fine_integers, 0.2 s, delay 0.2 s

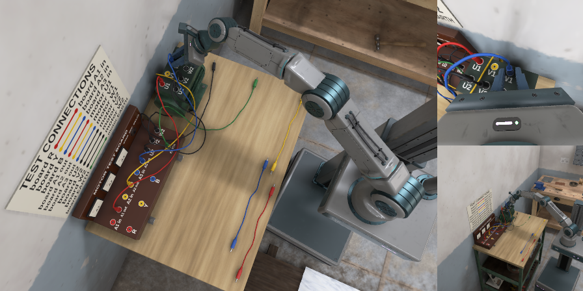R -3 -807 179, 37 -59 -72, -85 -53 0, 23. Base. Camera 440 -411 1171, -25 -12 -96, -49 87 2
-317,-80737,17927,22831,-12647,9266,2310,0,0,0

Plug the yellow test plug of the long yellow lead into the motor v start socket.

-1647,-77387,21589,22595,-12925,9180,2310,-2,-2,0
